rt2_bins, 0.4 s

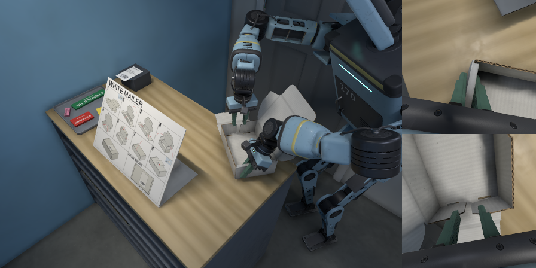R 510 -131 76, 0 -2 -100, 100 -6 1, 34. L 573 86 32, 49 2 -87, -8 -99 -7, 11. Base. Camera 864 635 836, -17 -69 -71, -97 26 -2

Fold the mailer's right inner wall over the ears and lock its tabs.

0 128 128 128 128 128 128 176 129 128 127 128 128 128 235 128 128 128
